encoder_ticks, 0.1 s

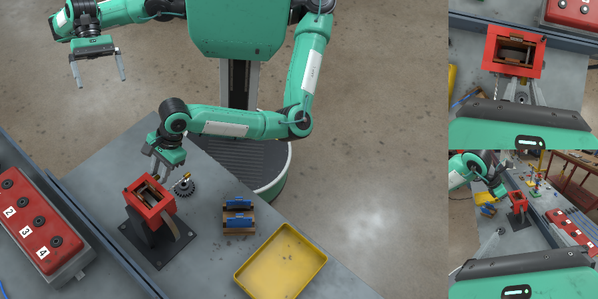R joints -4 68 41 142 -95 75 3, 441 -358 375, 77 36 -53, 53 -82 22, 110. L joints 71 -6 -58 77 -132 95 29, 649 -172 231, 32 -26 -91, -61 -79 1, 29. Torso joints 625. Base. Camera 1219 79 1228, -56 -7 -83, -11 99 0
2003,2820,2519,3660,967,2902,2085,110,2856,1983,1392,2925,547,3131,2381,29,625,0,0,2048

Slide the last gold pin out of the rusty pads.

2003,2821,2519,3660,967,2901,2085,110,2856,1983,1392,2925,548,3132,2381,0,625,0,0,2048
